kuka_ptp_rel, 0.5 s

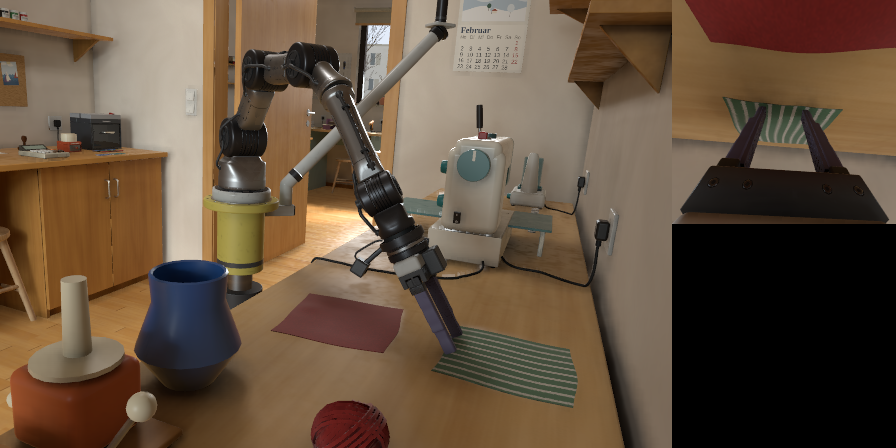R joints -11 38 42 56 50 24 -78, 601 192 18, 37 39 -84, -72 69 0, 52. Camera 1186 -254 341, -90 38 -22, 38 92 6

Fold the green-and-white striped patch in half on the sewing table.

PTP_REL {A1 -0.01, A2 0.35, A3 1.14, A4 -0.90, A5 1.36, A6 -0.44, A7 -1.45}
GRIP(42.1)
